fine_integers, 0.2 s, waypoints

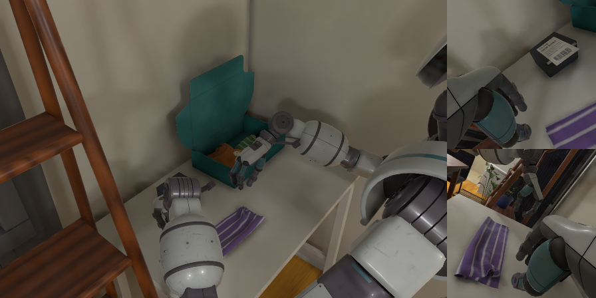R 647 -34 106, 4 30 -95, 23 93 30, 26, tips 22 35 153, 30 81 155, 5 81 155. L 676 284 112, -7 -1 -100, -100 7 7, 26, tips 21 -35 153, 30 -81 155, 6 -82 154. Base. Camera 7 776 999, 55 -60 -58, -74 -67 -1
64732,-3447,10601,3634,30751,4808,2591,2158,3485,15330,2977,8082,15482,547,8148,15455,67563,28371,11197,21063,-22507,-652,2619,2097,-3485,15305,2994,-8125,15460,553,-8164,15427,0,0,0

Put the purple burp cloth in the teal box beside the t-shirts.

64779,-3456,10570,3636,30768,4811,2588,2091,3528,15327,2971,8004,15479,550,8157,15451,67572,28372,11214,21059,-22478,-672,2633,2123,-3510,15309,2991,-8131,15458,555,-8170,15423,0,11,0
